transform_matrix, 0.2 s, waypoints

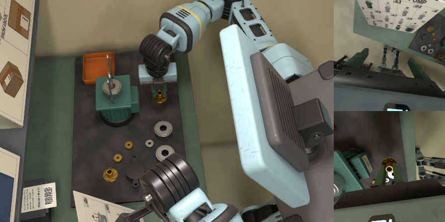R 368 -428 125, 0 0 -100, -99 16 0, 19. L 442 121 460, 0 0 -100, 0 -100 0, 110. Base. Camera 488 421 1337, -9 -54 -84, -98 22 -4
right matrix: -0.160 -0.987 -0.002 0.368 -0.987 0.160 -0.005 -0.428 0.005 0.001 -1.000 0.125; gripper: 0.019
left matrix: 1.000 0.002 -0.001 0.442 0.002 -1.000 -0.002 0.121 -0.001 0.002 -1.000 0.460; gripper: 0.110
base: 0.000 0.000 0.000

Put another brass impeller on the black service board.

right matrix: -0.159 -0.987 -0.001 0.355 -0.987 0.159 -0.002 -0.425 0.002 0.001 -1.000 0.072; gripper: 0.009
left matrix: 1.000 0.001 -0.001 0.442 0.001 -1.000 -0.002 0.121 -0.001 0.002 -1.000 0.460
